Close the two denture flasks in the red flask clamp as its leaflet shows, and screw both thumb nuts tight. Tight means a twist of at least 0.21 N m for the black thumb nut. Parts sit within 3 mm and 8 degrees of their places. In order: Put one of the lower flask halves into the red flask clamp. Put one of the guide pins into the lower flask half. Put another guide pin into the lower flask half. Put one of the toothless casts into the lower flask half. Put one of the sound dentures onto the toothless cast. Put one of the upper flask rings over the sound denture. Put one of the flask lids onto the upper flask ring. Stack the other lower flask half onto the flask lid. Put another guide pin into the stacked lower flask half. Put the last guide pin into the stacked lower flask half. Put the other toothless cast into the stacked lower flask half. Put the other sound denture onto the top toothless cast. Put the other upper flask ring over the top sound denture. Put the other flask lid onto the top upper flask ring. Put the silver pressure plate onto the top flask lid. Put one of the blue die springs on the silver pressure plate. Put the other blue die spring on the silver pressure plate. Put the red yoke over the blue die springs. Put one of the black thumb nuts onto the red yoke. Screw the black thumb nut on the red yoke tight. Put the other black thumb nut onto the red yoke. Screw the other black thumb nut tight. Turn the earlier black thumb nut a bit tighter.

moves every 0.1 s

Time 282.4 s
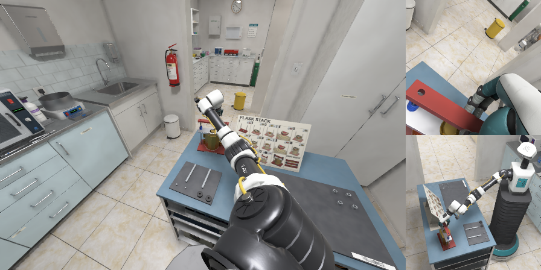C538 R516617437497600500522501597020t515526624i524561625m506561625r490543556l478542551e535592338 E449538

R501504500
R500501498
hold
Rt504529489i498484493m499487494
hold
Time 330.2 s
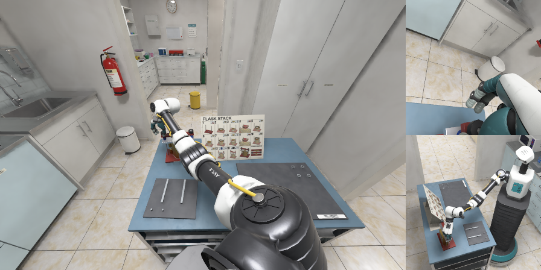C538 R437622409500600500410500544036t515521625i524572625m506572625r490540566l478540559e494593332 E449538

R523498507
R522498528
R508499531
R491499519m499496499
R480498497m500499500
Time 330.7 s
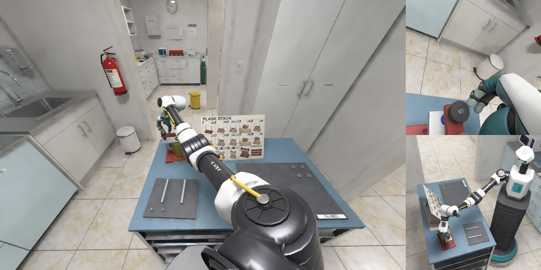C538 R442622418500600499410500544037t515521625i524574626m506573625r490540566l478540559e493582336 E449538

R481496477
R488498469
R500498472
R514498484
R522499508
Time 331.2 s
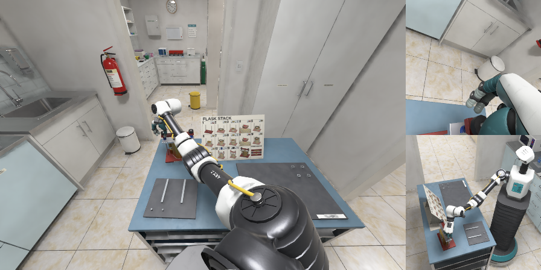C538 R439622408500600500410500544037t515521625i524572625m506572625r490540566l478540559e497596332 E449538

R521499529
R509499532
R491499519m499496499
R481497497m500499500
R481496478
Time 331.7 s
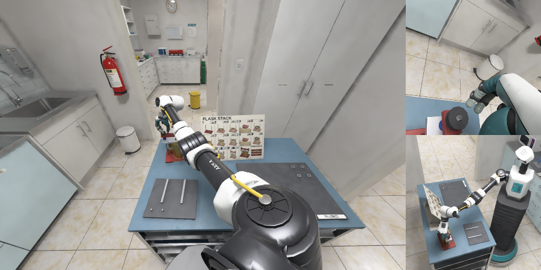C538 R439622417500600499410500544036t515521625i524572626m506572625r490540566l478540559e491582335 E449538

R488498469m500501500
R500498472
R514498484
R522498508
R521498529
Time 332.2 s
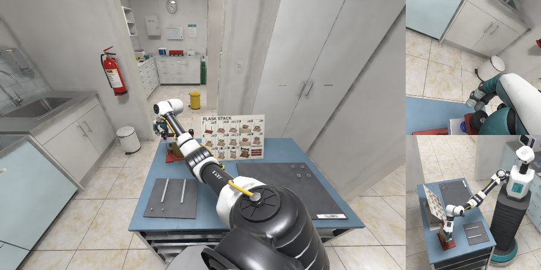C538 R441622410500600500410500543039t515521625i524572625m507577626r490540566l478540559e498595333 E449538

R509499531m499495499
R491499519
R481497497
R481496478
R487498469
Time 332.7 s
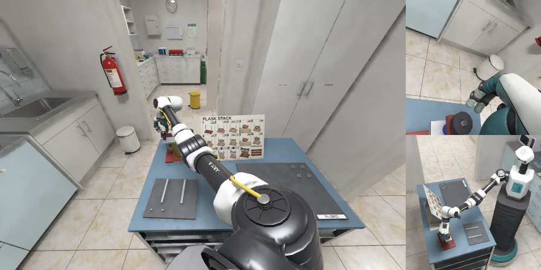C538 R438622416500600500410500544037t513520624i524572626m506572625r490540566l478540559e492586334 E449538

R500498472
R515498484
R522498508
R521498529
R509498532
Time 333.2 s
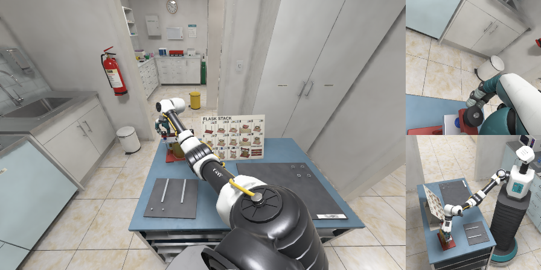C538 R443622414500600500410500543040t515521625i525576626m507576626r490540566l478540559e498591335 E449538

R491498520m499495500
R481497497m500499500
R481496477
R487498469m500501500
R500497473m500501500
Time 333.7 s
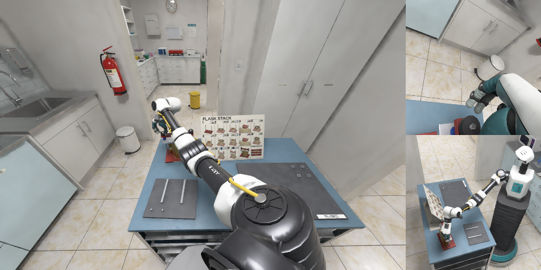C538 R436622411500600500410500544039t513519625i524572626m506572625r490540566l478540559e492590332 E449538

R515497485
R522498509
R520498530
R509498532m499495499
R491498519
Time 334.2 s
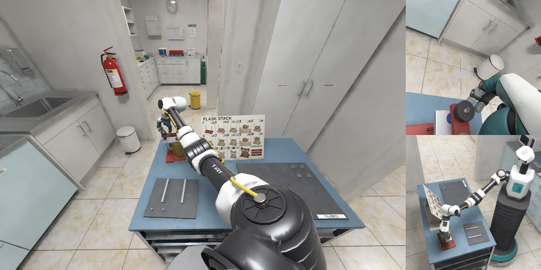C538 R443623417500600499410500544038t515521625i525575626m506573625r490540566l478540559e496586336 E449538

R481496497
R481495477
R487497469
R500497473
R513497484
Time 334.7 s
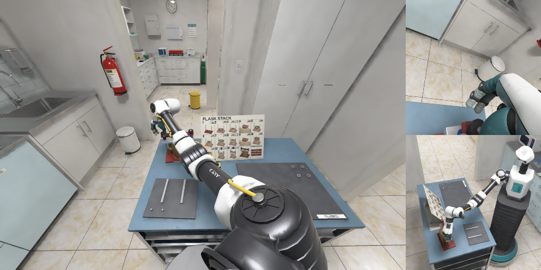C538 R437622409500600500410500544037t515521625i524572625m506572625r490540566l478540559e494594332 E449538

R513498503
R504498518
R502498517
hold
hold
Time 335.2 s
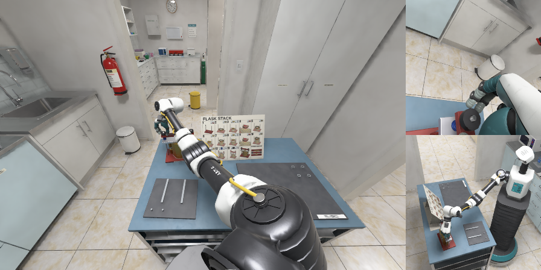C538 R440623413500600499410500544037t515521625i524572625m506572625r490540566l478540559e495590334 E449538

R500496498
hold
hold
hold
hold
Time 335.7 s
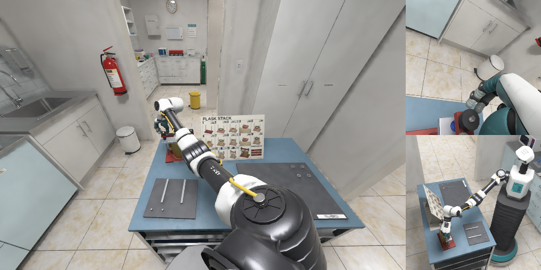C538 R440622413500600500410500544036t515521625i524572625m506572625r490540566l478540559e495590334 E449538

R491498492
R485498486
R496498483
R514498488
R523498508
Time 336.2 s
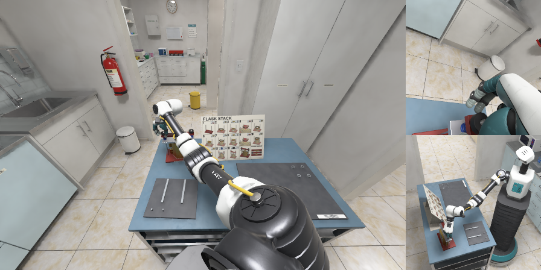C538 R440622409500600500410500544037t515521625i524572625m506574625r490540566l478540559e497596332 E449538

R521498528
R508499531
R491499519
R481497497
R481496478
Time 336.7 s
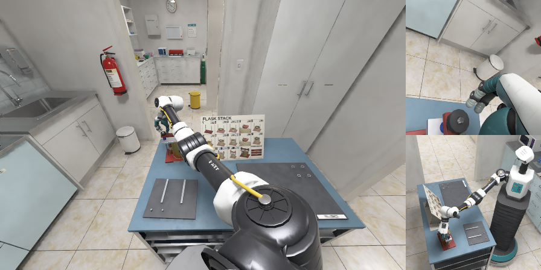C538 R438622416500600500410500544037t513520625i524572626m506572625r490540566l478540559e491582335 E449538

R486498469
R498498472
R512498481t504504500
R514499501t501501500
R505499517
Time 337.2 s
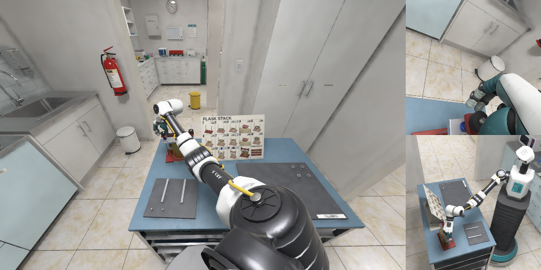C538 R440622410500600500410500544037t515521625i524572625m506574625r490540566l478540559e497595332 E449538

R501498517
hold
hold
hold
hold
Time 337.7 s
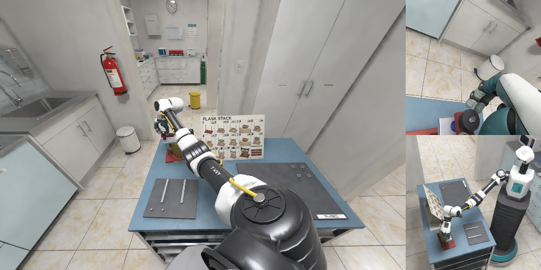C538 R440622413500600500410500544036t515521625i524572625m506572625r490540566l478540559e495590334 E449538

hold
Rt500505500i500494500m500496500
hold
Rt500505500i500494500m500496500
Rt499505500i500494500m500496500
R501498498t499500500i500499500m500496501
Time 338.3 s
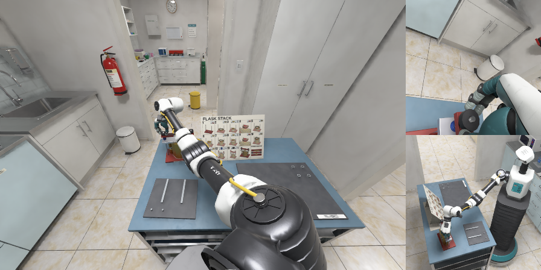C538 R440622413500600500410500544026t515526625i524566626m506567625r490540566l478540559e495590334 E449538

Rt500502499i499498499m501500500
Rt501513497i498493498m500496498r500500499
Rt502524493i498487497m500491496r500500497l500500498
Rt503528490i498485495m499488495l501500497
Ri498484495m499488495r500500497
Rt502529489i498483494m499486494r500500497l501501498
Rl500500498
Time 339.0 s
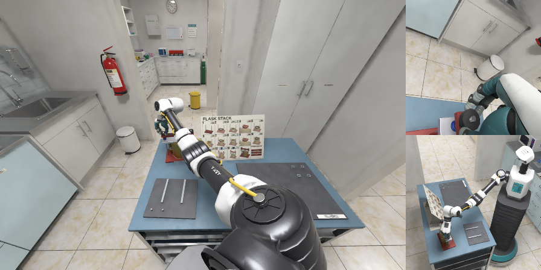C538 R440623413500600500410500544022t516528624i524565626m506566625r490540562l479540556e495590334 E449538

R500498499500508500500t502530488i497482494m500486494r500500497l500500498
R500498499500526500500l500500498
R501498498501537500500r500501497l500501498
R501497499501526500500
R501497499500510500500t505530488m499485494r500501498l500501498
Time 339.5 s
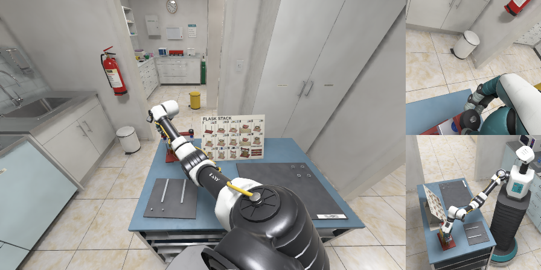C538 R440623413500600500432500573022t513529624i525564625m507567625r490541558l478541553e494597329 E449538

hold
hold
R502498499500522499500t507531488i497484495r499501499
R502498499500545499500
R501498499501555499500
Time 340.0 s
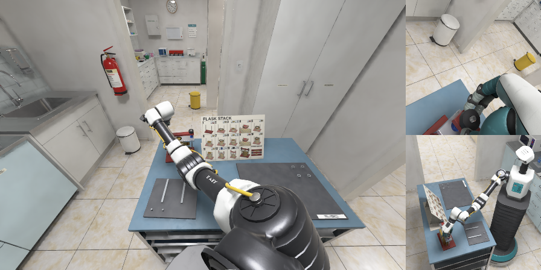C538 R440623413499600499462501593022t514529624i525564626m507567625r490542556l478541551e489598326 E449538

R501498499501554499500
R502498499501543499500
R502497499501532499500t508531488i496484494r500501499
R503497499500528499500
R503498499500526500500
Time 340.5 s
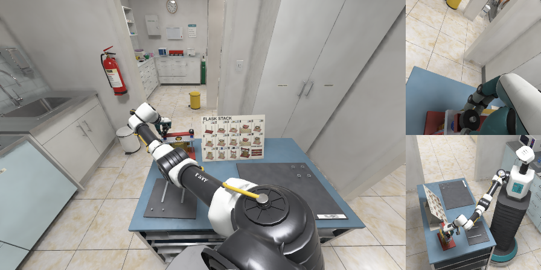C538 R440623413500600500535500594022t514528624i524564626m506566625r490542556l478541551e476587323 E449538

R503497498500518500500
hold
hold
Rt506527490i498486495m499488495
Rt502512497i499494498m500495498
Rt500499500i500501500m500501500
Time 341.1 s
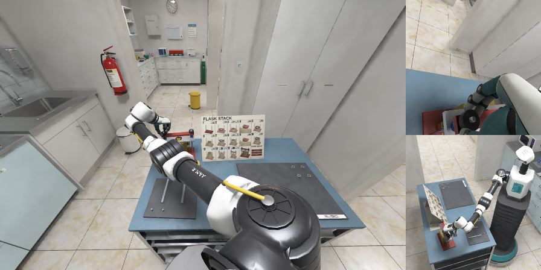C538 R440623413500600500550500587023t515527625i525564626m506566625r490543556l478541551e473580324 E449538

Rt500498500i499503500m500503500
Rt500496500i499505500m500505500
Rt500492499i500510499m500508500r500500503l500499502
Ri500508499m500505500r500499503l501498505
Rt500496500i500504500r500498507l500499504
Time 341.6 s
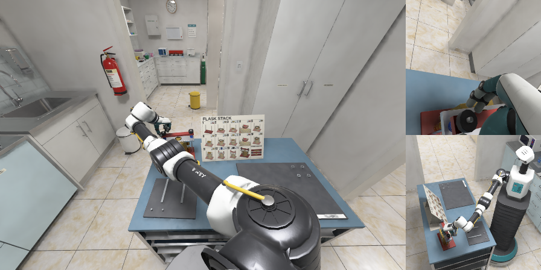C538 R440622414500600500550500587040t515519624i524574625m506574625r490542558l478540553e473580324 E449538

Rt500501500r500499504
R499499497l500500502
Rr500500502
R500498498500491500500l501500502
R500498498500479500500r500500502
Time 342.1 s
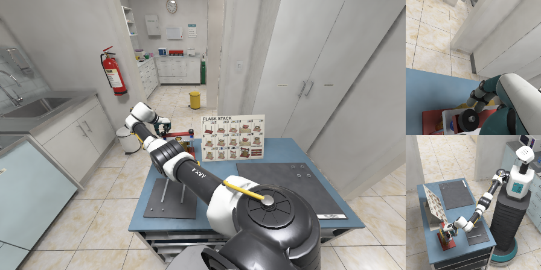C538 R440622413500600500545500589040t515519624i524574625m506574625r490541563l478540557e473582324 E449538

R501498498501473500500r500500502l500500502
R501498498500470500500l500500501
R501498498500462500500
R500498499500454500500r500499501l501499501
R501498499500450500500
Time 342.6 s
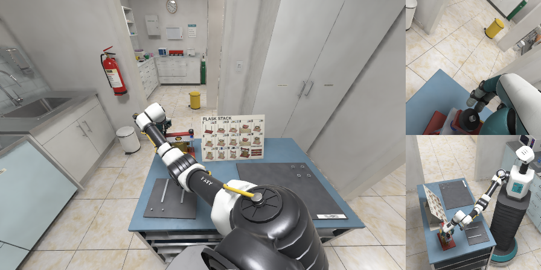C538 R440623413501600500481500598040t515519624i524574625m506574625r490540566l478539559e485597324 E449538

R501497498500449500500
R500497498500450501500
R500498499499452501500
R500498499499461501500
R500497498500470501500
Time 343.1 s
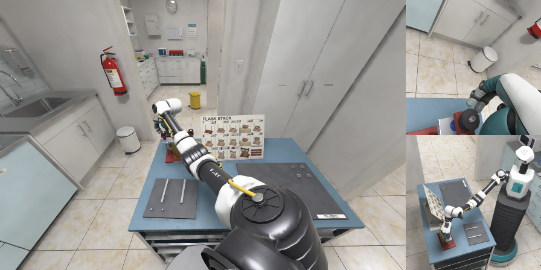C538 R440623413501600500412501548040t515519624i524574625m506574625r490540566l479539560e494591333 E449538

R500497497500475501500
R501497498499476500500
R501497498499485500500
R500497497500495500500
R501499497
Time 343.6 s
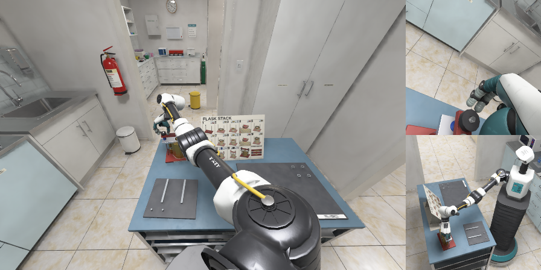C538 R440623413501600500402501517040t515519624i524574625m506574625r490540566l479539560e492578337 E449538

hold
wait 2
Rt500504500i500495500m500496500
hold
Rt500504500i500495500m500496500
Rt500504500i500495500m500496500
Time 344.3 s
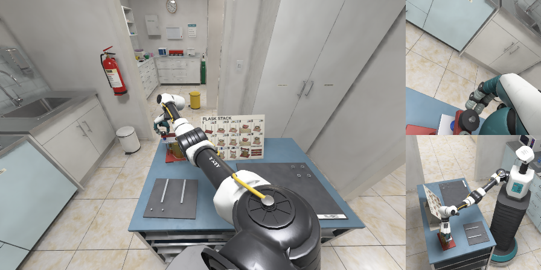C538 R440623413501600500402501518032t515523624i524570625m506570625r490540566l479539560e491578337 E449538

Ri500495500m500496500
Rt500504500i500495500m500496500
Rt500504500i499500500m500496501
Rt500504499i499497499m500499500
Rt501516495i499491497m500494497r500501498l500501498
Rt502522493i499488496m499491495r500500497l501500497
Rt502520494r500500497l501500497
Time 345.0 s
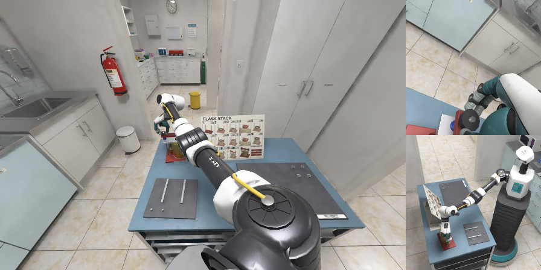C538 R440623413501600500402501518024t515527624i524566625m506566625r490540565l479539559e491578337 E449538

Rt502520494i498488497m500491497r500500497l501500497
R501497497500504500500t502521494m500491497r500500497
R501497497501514500500i498487497r500500497l500500498
R501497497501522500500r500500497l500500498
R501497497500525500500t505523493i498487496m499490496l500500498
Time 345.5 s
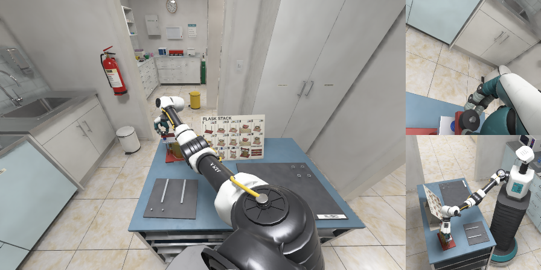C538 R440623413500600500406500535023t511528624i524565626m506566625r490540560l479539554e494587335 E449538

R501498498500523500500t508526491i497486495m499487495r500501497l500501498
R501498499501515500500t509528490i497485495m499486494
Rt510529489l500501499
R501497499500501500500m500486494r500501499l500501499
Ri497484494
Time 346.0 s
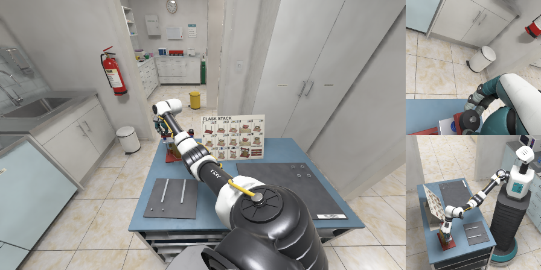C538 R440623413500600500416500555022t511528624i524564626m506566625r490541557l478541552e495593332 E449538

R500497498500504500500
R500498498500521499500t510529489r499501499l500501499
R500498498500539499500
R501498498501550500500
R501498498501554500500
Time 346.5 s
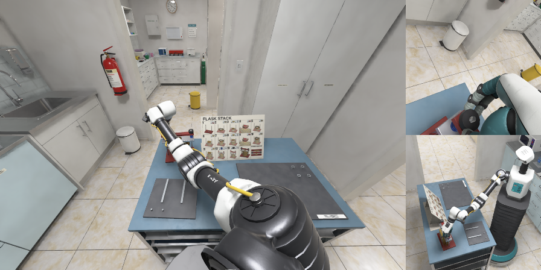C538 R440623413500600500452500587022t512528624i525564625m506566625r490542556l478542551e490598326 E449538

R501498498500554499500t511529489r500501500
R501498498500552499500
R501497498501537499500
R501497498501517499500
Rt515529489m499485494
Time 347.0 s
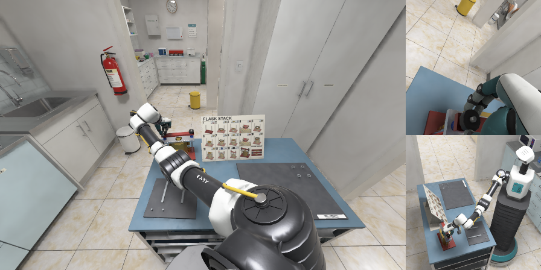C538 R440623413500600500522500598022t509528624i525564625m507566625r490543556l478542551e478591323 E449538

hold
Rt517529488m499484493
R502497498500508500500
R502497498500517500500
R502497498500516499500t517530488
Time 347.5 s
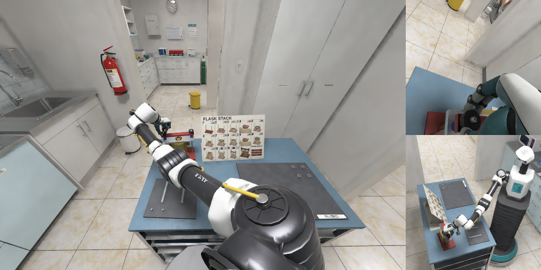C538 R439623413500600500533500594021t517529624i525562625m507567625r490543556l478542551e476588323 E449538

Rt509528489m498483493
hold
hold
Rt506519494i497491497m499488495
Rt502504499i499498499m500497499
Rt500499500i500502500m500501500
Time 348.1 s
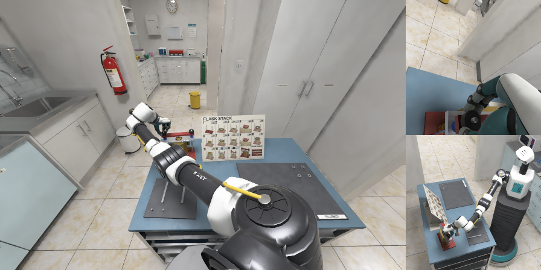C538 R440623413501600500538499592023t516528624i525563625m507568625r490543556l478542551e475585323 E449538

Rt501497500i500503500m500503500
Rt500494500i500507500m500506500r500500501l500500501
Rt498492500i500509500m500508500r500497503l500498504
Ri499509500m500503500r500498506l500499503
Rt498497500i499504500m499500500r500499504l501499504
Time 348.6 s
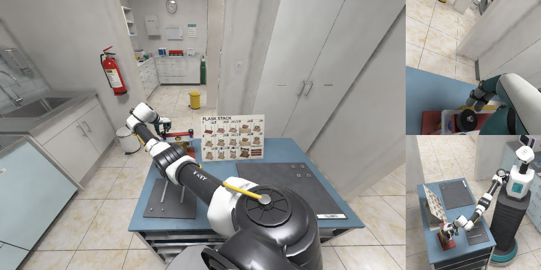C538 R440622413501600500539499592041t516519624i525575625m507575625r490540560l478541554e474585323 E449538

R499495498t499500500r500500503l501500502
R500486498i499499500r500500502l501498504
R503478498500498500500r500500502
R507480498500495500500r500500502l501499503
R511486499500491500500r500500502
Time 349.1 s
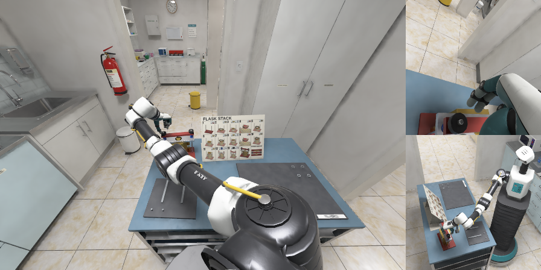C538 R442615413501600500534499594040t515519624i523574625m506574625r490541564l479539559e475585324 E449538

R516491501500486500500r500500502l500500501
R519494501500483500500
R519497500500482500500
R519497500500482500500
R519496501500482500500
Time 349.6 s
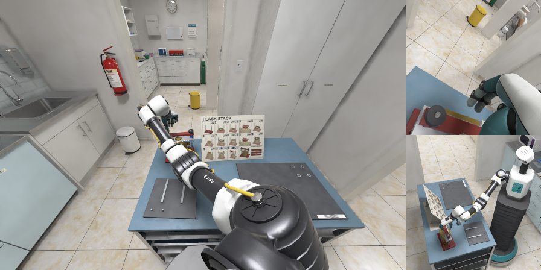C538 R450614414501600501507499600040t515519624i523574625m506574625r490541566l478539559e487596326 E449538

R519496501499482501500
R519496501499482501500
R519496501500482500500
R519496500500482500500
R519496500500482500500
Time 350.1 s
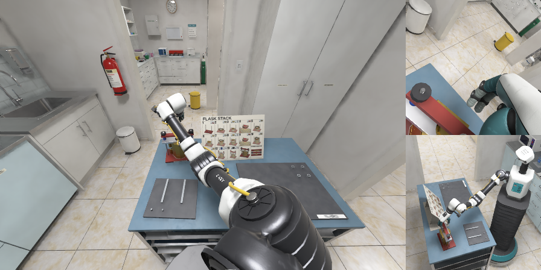C538 R461613416501600500469500595040t515519624i523574625m506574625r490541566l478539559e502601330 E449538

R519496501500482501500
R519497501500482501500
R520496501500482500500
R519496500500482500500
R519496500500482501500
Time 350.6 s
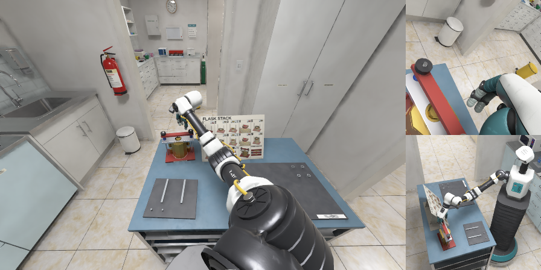C538 R471612417501600501439500579040t515519624i523574625m506574625r490541566l478539559e520599335 E449538

R519496501500482501500
R519496501500482500500
R518496500500484500500
R515497500500487501500
R510497500500490501500
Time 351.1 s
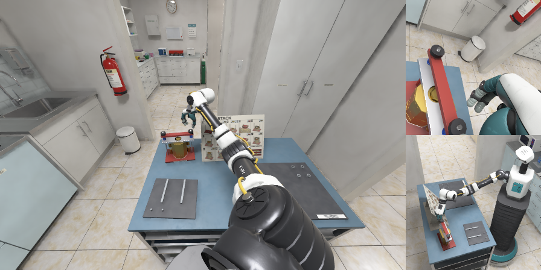C538 R480611418500600501419499558040t515519624i523574625m506574625r490541566l478539559e532593338 E449538

R505497499
hold
hold
R500504499499494499500
R500509500499489499500
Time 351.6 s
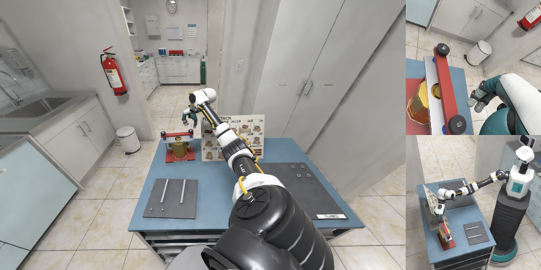C538 R481612418500600500415500553040t515519624i523574625m506574625r490541566l478539559e532591339 E449538

R500512500500488500500
R500514499500490500500
R500518499
R500519498500498500500
R501512498
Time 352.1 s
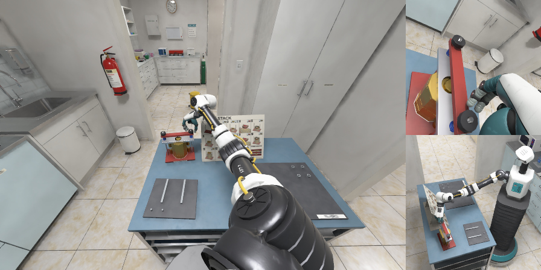C538 R481621419500600499408501540040t515519624i523574625m506574625r490541566l478539559e530592339 E449538

hold
R500498498
hold
Rt500504500i500496500m500495500
hold
Rt500504500i500496500m500495500
Rt500503500i500496500m500495500
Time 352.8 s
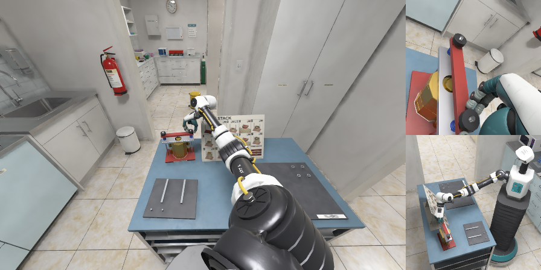C538 R481623419500600500408500540033t515523624i523571625m506570625r490541566l478539559e530592338 E449538

Rt500503500i500496500m500495500
Rt500503500i500496500m500495500
Rt500503500i500496500m500500499
Rt499500500i501500500m500498499
Rt501511498i499495499m500493498r500500499l501501499
Rt502520494i499491497m500488496r500500497l501500497
Rt502521494i498490497l501500497
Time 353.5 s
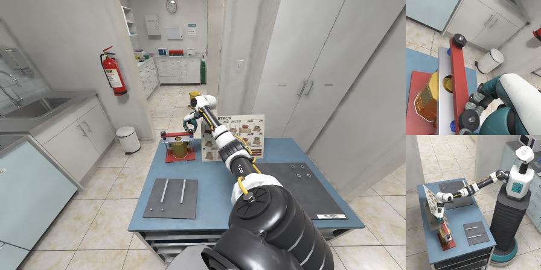C538 R481623419500600499408500540024t516527624i524565625m506565626r490541564l479539557e530592338 E449538

Rt502521494i499489497m499487495r500500497l501500497
R500498498500503500500r500500497l501501497
R500498498500518500500
R501498498500534499500i498491497r500500497l500500498
R501498498501533500500t503526491i498489496m500486494l500500498
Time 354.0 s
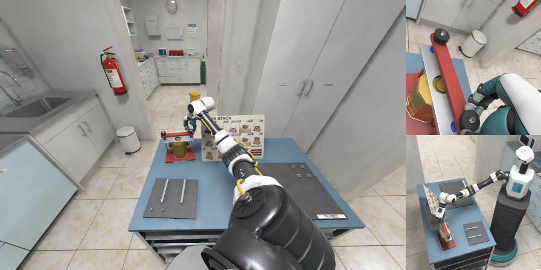C538 R481623419501600499426501567023t513527624i524564625m506565626r490540559l479540554e533597336 E449538

R501498498501518500500t505528490i498488496m500483493r500501497
Rt506530489i498487496l500501498
Rt507529489m499482492
Rt508529489r500501499l500501499
R501498499500509500500l500501499
R501498499500529500500
